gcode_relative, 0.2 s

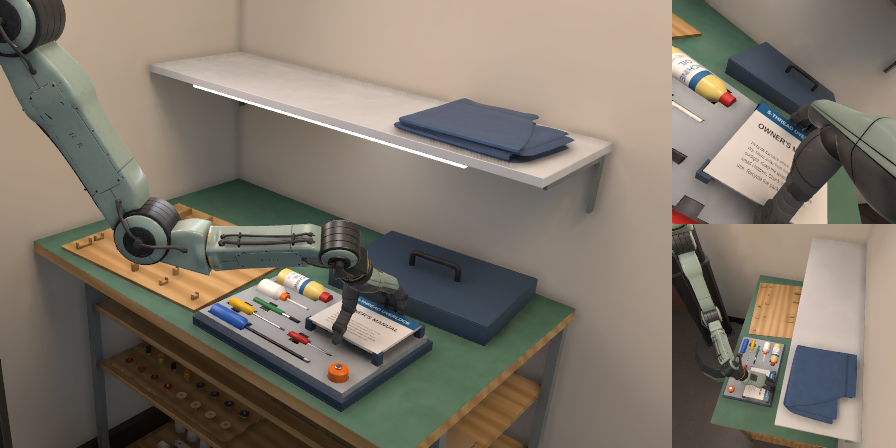R 686 15 851, 0 4 -100, 71 71 2, 115, tips 20 -25 140, 27 136 143, 6 134 145, -16 134 142. Base. Camera 467 -1253 1625, 11 91 -40, 99 -9 6

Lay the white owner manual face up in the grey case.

G91 G1 X0.0 Y-0.5 Z-0.9
